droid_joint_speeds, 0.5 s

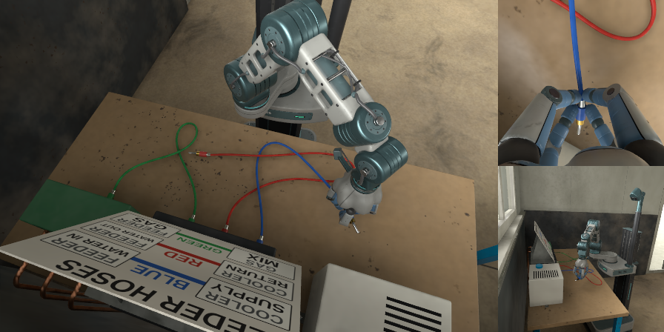R joints 21 -69 26 96 0 58 -31, 488 245 86, 0 0 -100, 19 98 0, 14, tips 0 -11 158, 15 0 158, 0 22 156, -19 0 156. Torso joints 585. Base. Camera 790 71 830, -45 -12 -88, -19 98 -4

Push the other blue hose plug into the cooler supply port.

[-0.22, 0.45, 0.30, -0.42, 0.00, 0.12, 0.66, 1.00, 0.000, 0.000, 0.000, 0.000, 0.000, 0.000, 0.000, 0.000, 0.000, 0.000, 0.000, 0.000, 0.000, 0.000, 0.000, 0.000]
